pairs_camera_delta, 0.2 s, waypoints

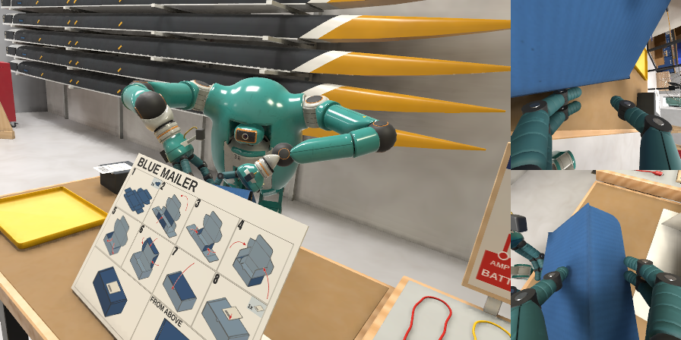R -126 45 841, 53 84 13, -19 26 -95, 80, tips 0 -49 145, 12 48 147, -12 49 146. L -109 87 1018, -82 57 1, -56 -82 9, 42, tips 0 30 146, 12 -29 147, -12 -29 147. Base. Camera 465, 10 -95 -29

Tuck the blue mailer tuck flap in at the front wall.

R: position x=+1 y=+8 z=+8 rotation rx=+6.0 ry=+0.8 rz=-0.5 grip=-1 thumb thumb_x=+0 thumb_y=+0 thumb_z=+0 index index_x=+0 index_y=+0 index_z=+0 middle middle_x=+0 middle_y=-2 middle_z=+0 | L: position x=+0 y=+0 z=+0 rotation rx=-0.1 ry=+0.0 rz=+0.0 grip=-1 thumb thumb_x=+0 thumb_y=+0 thumb_z=-1 index index_x=+0 index_y=+0 index_z=+0 middle middle_x=+0 middle_y=+0 middle_z=+0 | base forward=+0 left=+0 turn_left=+0.0
